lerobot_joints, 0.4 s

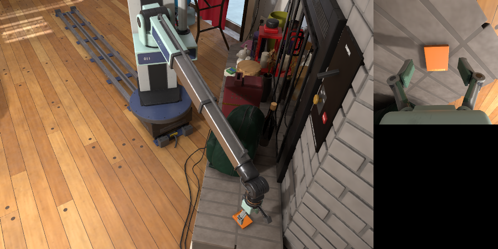R joints -16 72 274 285 0 -72 -6, 983 271 67, 0 0 -100, 38 -93 0, 83. Torso joints 333. Base. Camera 1537 -116 1214, -71 14 -69, 19 98 0
{"j1.pos": -16.2, "j2.pos": 72.4, "j3.pos": 274.1, "j4.pos": 285.4, "j5.pos": 0.0, "j6.pos": -72.4, "j7.pos": -6.0, "grip.pos": 86, "t1.pos": 333.0, "forward.pos": 0.0, "left.pos": 0.0, "turn_left.pos": 0.0}

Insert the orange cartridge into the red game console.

{"j1.pos": -16.1, "j2.pos": 70.1, "j3.pos": 281.8, "j4.pos": 293.0, "j5.pos": 0.0, "j6.pos": -70.2, "j7.pos": -6.2, "grip.pos": 83, "t1.pos": 333.0, "forward.pos": -0.1, "left.pos": 0.0, "turn_left.pos": 0.0}
